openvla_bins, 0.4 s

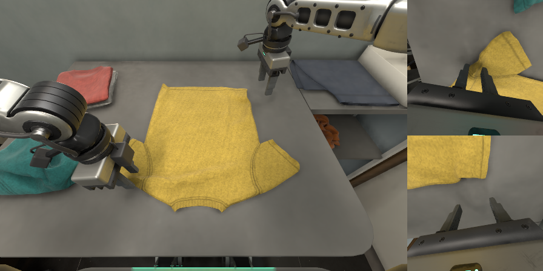R 202 -170 555, 9 57 82, -10 -81 58, 64. L -166 94 383, 13 60 79, 0 -80 60, 27. Base. Head 0 53. Camera 1172, 0 -61 -79

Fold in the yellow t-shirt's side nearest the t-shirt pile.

92 117 116 140 94 91 125 127 121 112 128 132 136 71 128 128 128 128 128
